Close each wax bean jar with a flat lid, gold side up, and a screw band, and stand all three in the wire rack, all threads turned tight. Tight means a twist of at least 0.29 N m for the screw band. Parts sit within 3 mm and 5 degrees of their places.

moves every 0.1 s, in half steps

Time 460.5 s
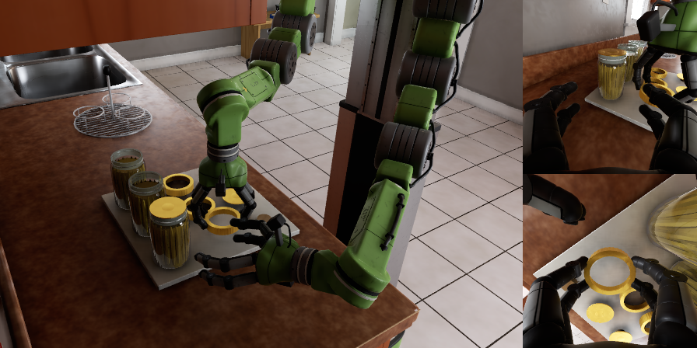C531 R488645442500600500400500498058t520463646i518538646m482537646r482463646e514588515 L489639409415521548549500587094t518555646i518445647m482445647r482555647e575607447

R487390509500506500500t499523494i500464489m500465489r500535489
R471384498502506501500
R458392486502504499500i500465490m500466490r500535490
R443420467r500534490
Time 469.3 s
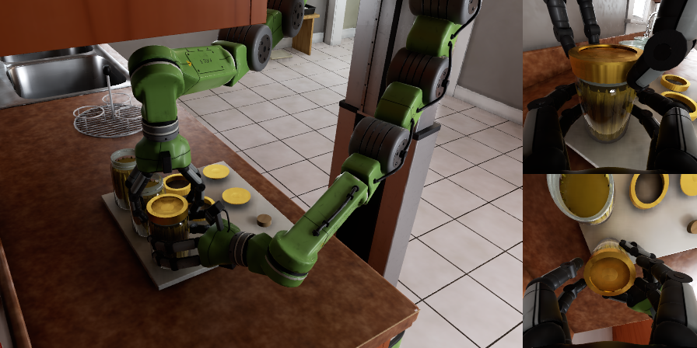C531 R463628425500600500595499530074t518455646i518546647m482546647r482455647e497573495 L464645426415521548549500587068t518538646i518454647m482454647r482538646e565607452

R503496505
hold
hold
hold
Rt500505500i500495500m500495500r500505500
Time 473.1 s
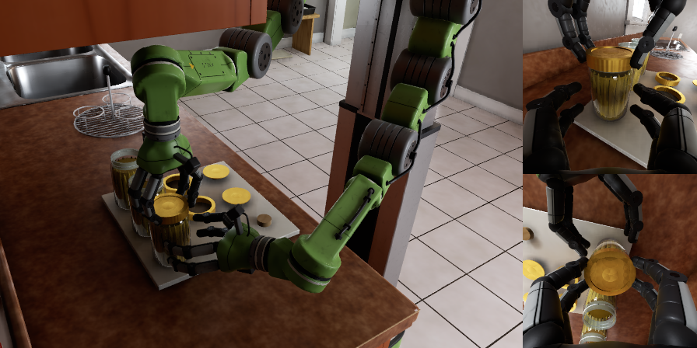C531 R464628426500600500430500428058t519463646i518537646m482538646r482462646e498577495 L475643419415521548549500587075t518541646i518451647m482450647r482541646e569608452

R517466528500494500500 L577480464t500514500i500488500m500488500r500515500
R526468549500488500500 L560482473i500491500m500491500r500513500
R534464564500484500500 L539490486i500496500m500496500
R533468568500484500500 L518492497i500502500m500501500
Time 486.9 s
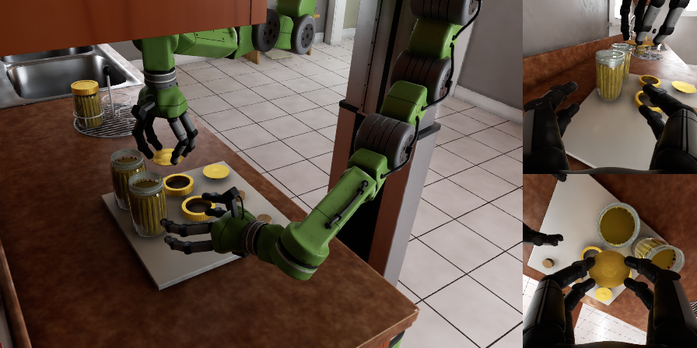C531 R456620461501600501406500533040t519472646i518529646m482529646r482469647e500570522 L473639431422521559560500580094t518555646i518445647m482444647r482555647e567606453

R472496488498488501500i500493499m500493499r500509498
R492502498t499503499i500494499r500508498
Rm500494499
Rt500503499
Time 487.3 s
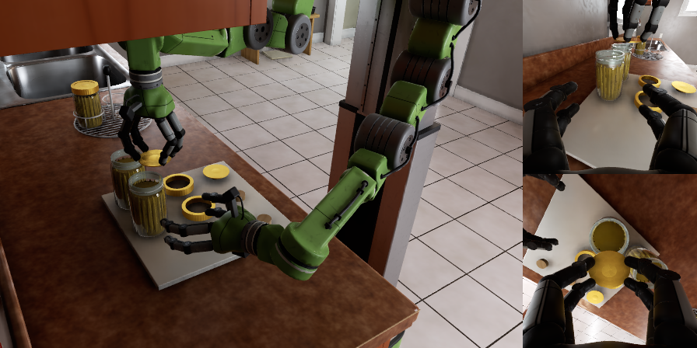C531 R452620459500600501404500528041t519472646i518529647m482529646r482469647e498569520 L473639431422521559560500580094t518555646i518445647m482444647r482555647e568606453

R501500502499500502500
hold
R499500496t500504499i500493498m500492498r500509498
R498500487i500492498r500510498
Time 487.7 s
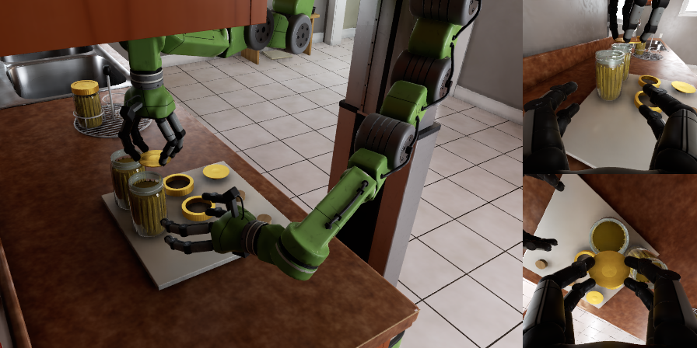C531 R452620458500600500404500528041t519472646i518529646m482529646r482469647e498569519 L473639431422521559560500580094t518555646i518445647m482444647r482555647e567606453

R494502471
R489508459
R489516459
R490526468
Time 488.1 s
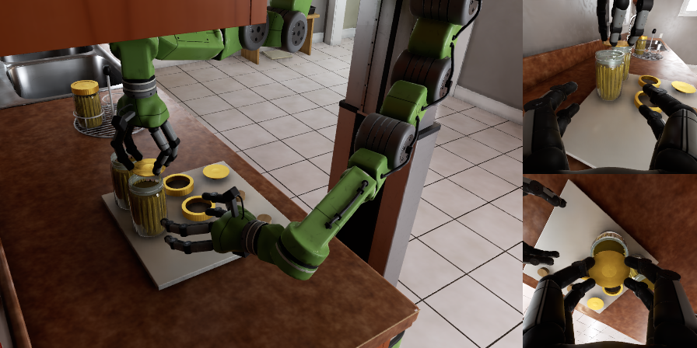C531 R449622451500600501404500528040t519472646i518529646m482529646r482469647e495568513 L473639431422521559560500580094t518555646i518445647m482444647r482555647e567606453

R496526484
R499518496
R501508502
hold
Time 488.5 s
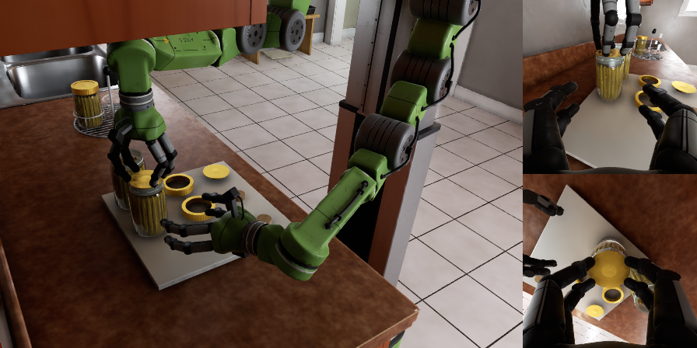C531 R449626448500600501404500528040t519472646i518529646m482529646r482469647e494569511 L473639431422521559560500580094t518555646i518445647m482444647r482555647e568606453

hold
hold
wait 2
Rt500502499i500494498m500494498r500508498
R501498504t500494500i500504500m500504500r500498499
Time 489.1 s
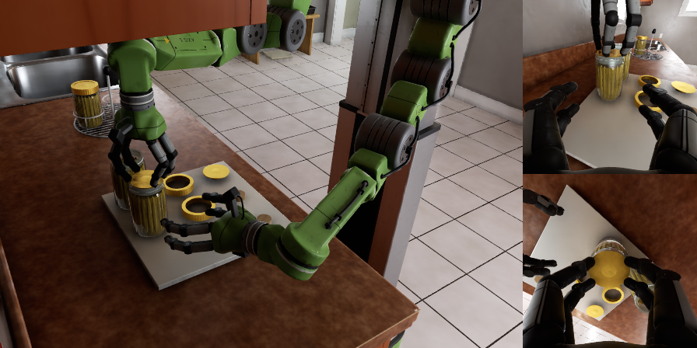C531 R449626448500600500404500528041t519472646i518529646m482529646r482469647e494569511 L473639431422521559560500580094t518555646i518445647m482444647r482555647e567606453

R501496504t500484501i500515501m500514501r500488500
R501492502t500481501i500519501m500518501r500484500
R501484502i500516500m500515500r500485500
R504476507r500492500
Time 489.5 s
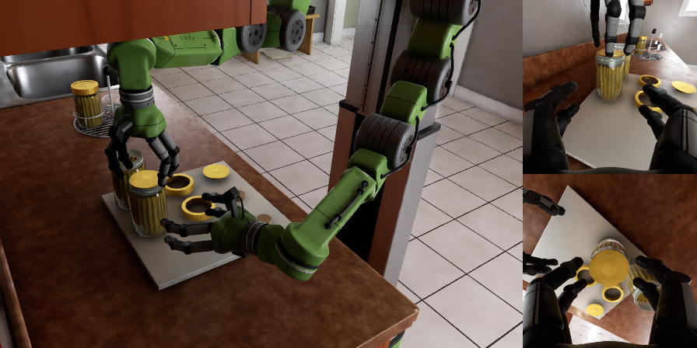C531 R449624448500600500404500528076t519453647i518546647m482546647r482454647e494569511 L473639431422521559560500580094t518555646i518445647m482444647r482555647e568606453

R513472529500504500500
R526478553500506500500i500501500
R545498575500506500500
R561524584501502498500
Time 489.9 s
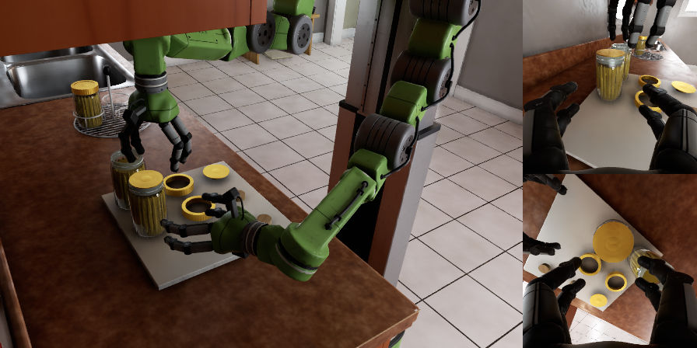C531 R455622459499600499405499531079t519453647i518548647m482547646r482452647e499571520 L473639431422521559561500580094t518555646i518445647m482444647r482555647e567606453

R570560568502490499500
R576590540502480499500
R571606512502472499500
R559602496501468498500
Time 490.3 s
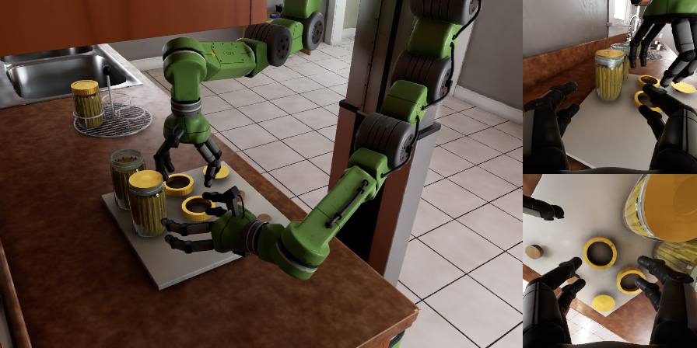C531 R470640466500600500401500517079t519452647i518548647m482548646r482452647e510583531 L473639431422521559560500580094t518555646i518445647m482444647r482555647e567606453

R538574490501476498500
R519540491500486500500
hold
R504502501
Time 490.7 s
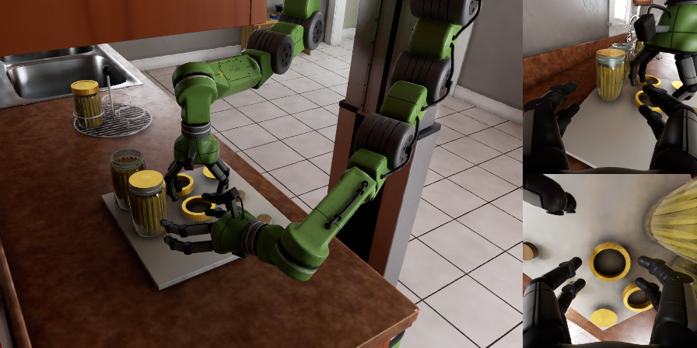C531 R473647464500600501400500507079t519452647i518548647m482548646r482452647e512587531 L473639431422521559560500580094t518555646i518445647m482444647r482555647e567606453

hold
hold
R500514500
R501530498
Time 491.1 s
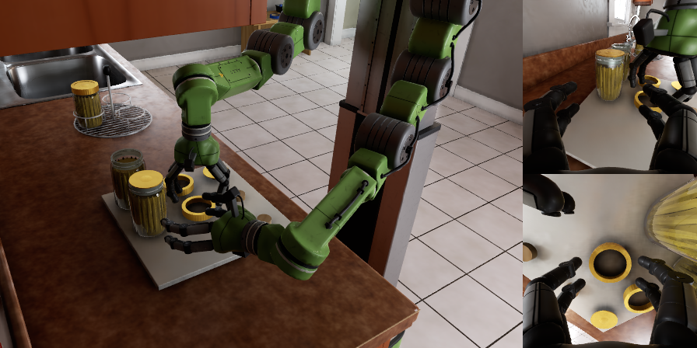C531 R473650464500600501400500508079t519452647i518548647m482547646r482452647e512588531 L473639431422521559560500580094t518555646i518445647m482444647r482555647e567606453

R502538501
R502534501
R501520502
R501506502
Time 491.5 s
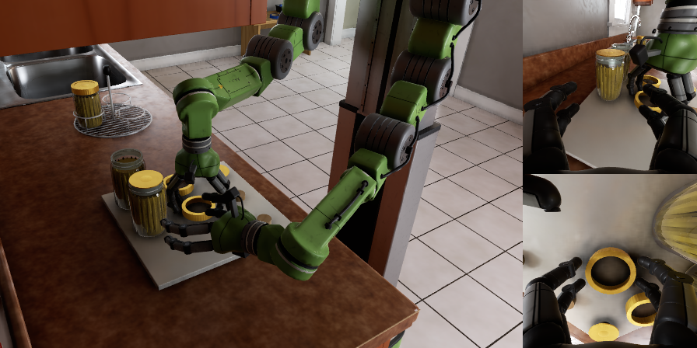C531 R473655464500600501400500508079t519452647i518548647m482547646r482452647e512591530 L473639431422521559560500580094t518555646i518445647m482444647r482555647e567606453

hold
hold
Rt500506500i500495500m500494500r500505500
Rt500511500i500489500m500488500r500511500
Rt500511500i500488500m500488500r500512500
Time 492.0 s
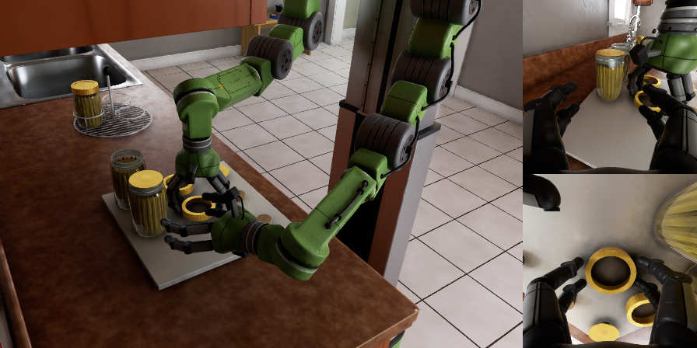C531 R473656464500600500400500508070t519457647i518544647m482543646r482456647e512591531 L473639431422521559560500580094t518555646i518445647m482444647r482555647e567606453

Rt500502500i500498500m500499500r500502500
Rt500507499i500489499m500488499r500511499
Rt500518496i500474494m500472494r500527494
Rt500529492i500459487m500458486r500541487
Ri500461487
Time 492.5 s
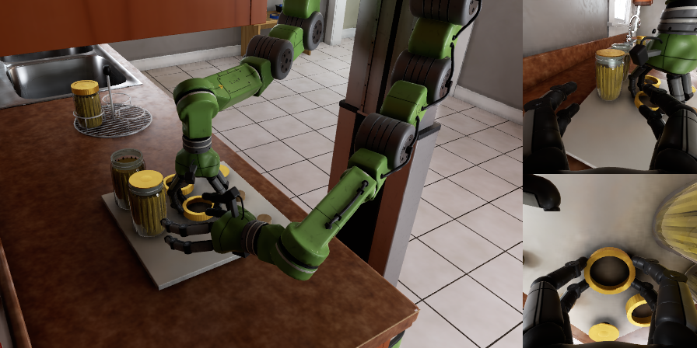C531 R473656464500600500400500508059t519463646i518537646m482537646r482462647e512591531 L473639431422521559560500580094t518555646i518445647m482444647r482555647e567606453

R499494502i500462488m500461487
R499482502t499526493i500463489m500462488r500538488
R501462504500502500500i500464489m500463488
R501442511500506500500t499525493r500537488
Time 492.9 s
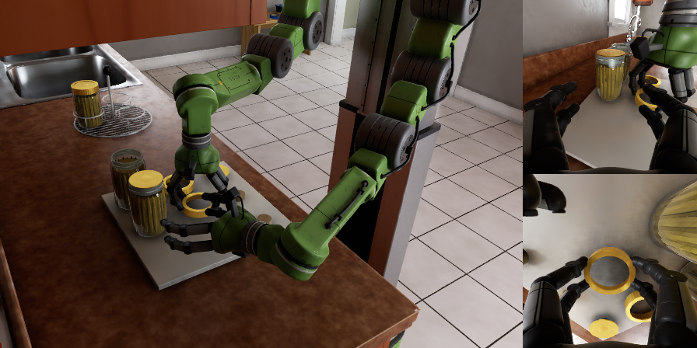C531 R473652464500600500400500508058t520463646i518537646m482537646r482462646e512589531 L473639431422521559560500580094t518555646i518445647m482444647r482555647e567606453

R497418512500512500500
R487396509500516500500t499525494i500465490m500464489r500536489
R475384499500516500500
R463388490501516498500
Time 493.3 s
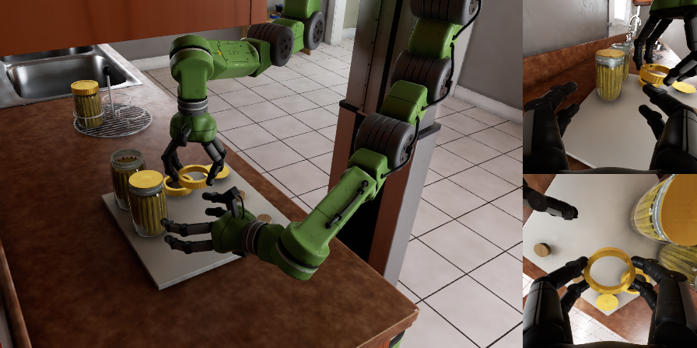C531 R471633465499600499402499518058t520463646i518537646m482537646r482462646e511581531 L473639431422521559560500580094t518555646i518445647m482444647r482555647e567606453

R449410473502514499500
R436442455502512501500
R427476444502508501500
R423500441500506500500
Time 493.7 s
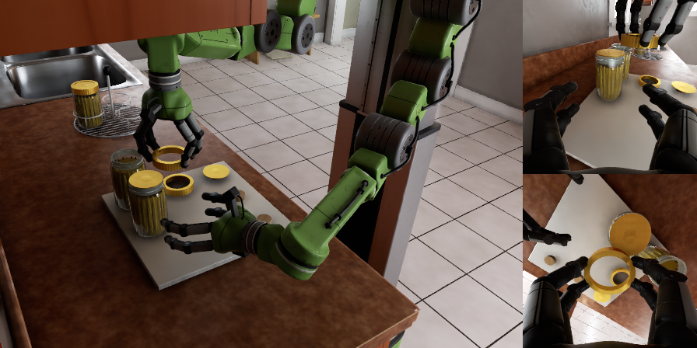C531 R458620457500600501403500526058t520463646i518537646m482537646r482462646e501570519 L473639431422521559560500580094t518555646i518445647m482444647r482555647e567606453

R439510451498504501500
R465512471
R486508490
hold
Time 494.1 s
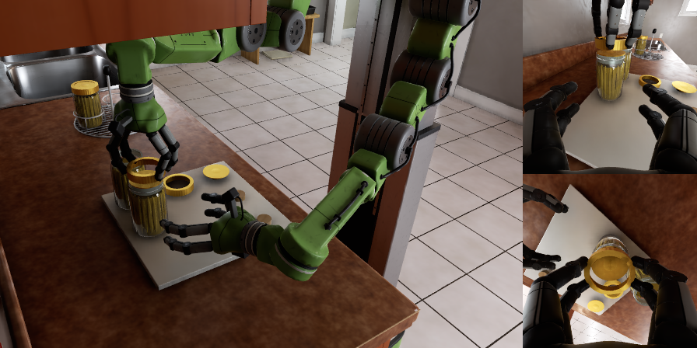C531 R449622449501600501404500528058t520463646i518537646m482537646r482462646e494568511 L473639430422521559560500580094t518555646i518445647m482444647r482555647e568606453

hold
hold
hold
hold
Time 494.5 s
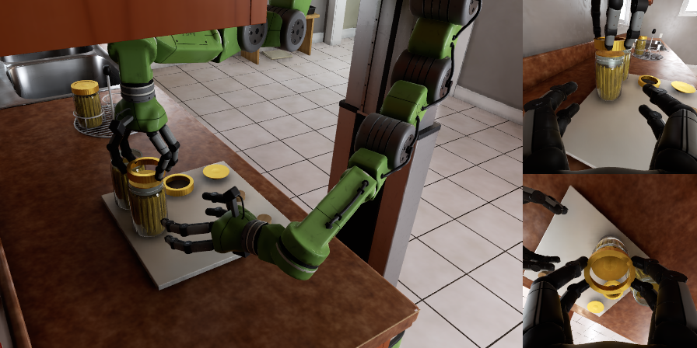C531 R449622449500600500404500528058t520463646i518537646m482537646r482462646e494568512 L473639431422521559560500580094t518555646i518445647m482444647r482555647e567606453

R500502500 L493500509
R500506500 L485502516
R500508500t499524494i501466490m501465489r501535489 L469506529
R501510502500502500500 L453510541
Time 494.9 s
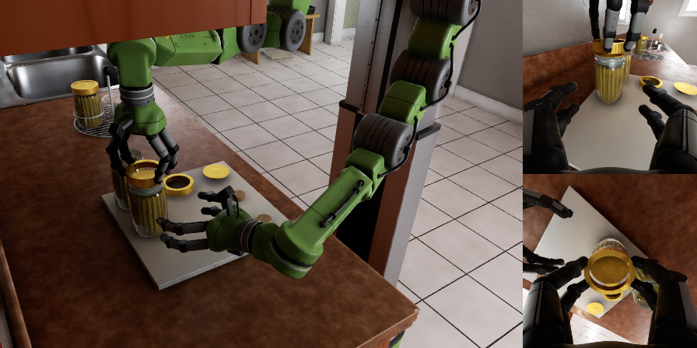C531 R449624448500600501404500528058t520463646i518537646m482537646r482462646e494569511 L469640433422521559560500580094t518555646i518445647m482444647r482555647e566606454

R501512504500506500500 L437516553
R501512504500514500500 L429518559
R501510504498524499500 L432518556
R501508502498534499500 L443514548
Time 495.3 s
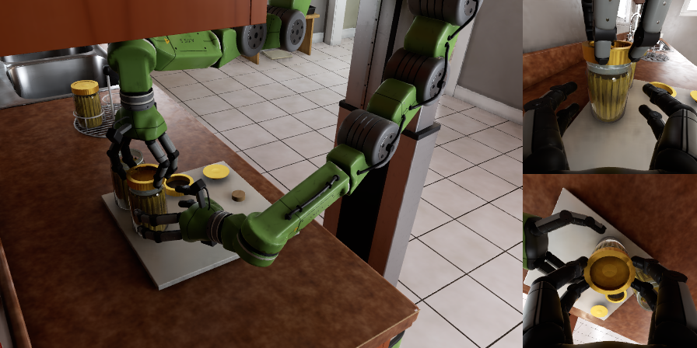C531 R449626448500600500407500537058t520463646i518537646m482537646r482462646e494571511 L456644444422521560561500579094t518555646i518445647m482444647r482555647e559605456

R501506504500540500500 L461508535
R503502503500540500500i501465490m501464489r501535490 L477504521
R503502503500526500500i501465490m501464489r501536489 L491502510
Ri501465490m501464489r501535489
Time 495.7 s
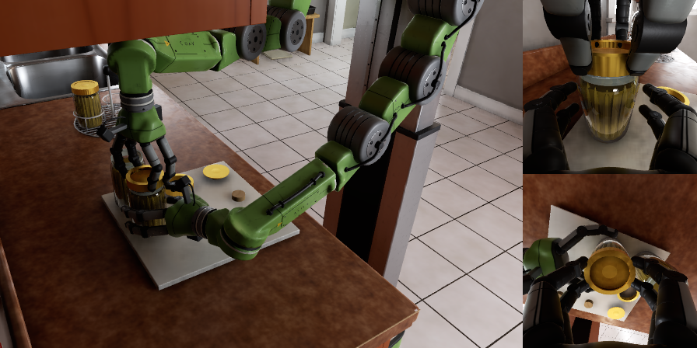C531 R449627449500600500419500559058t520463646i518537646m482537646r482462646e494572511 L450645449422521559561500580094t518555646i518445647m482444647r482555647e555604456

Ri501465490m501464489r501535490
Ri501465490m501464489r501535490
R503502503500504500500i501465490m501464489r501535490 Lt500498500i500502499m500502499r500497500
R503502503500524500500i501465490m501464489r501535489 Lt500493500i500507499m500507499r500491500
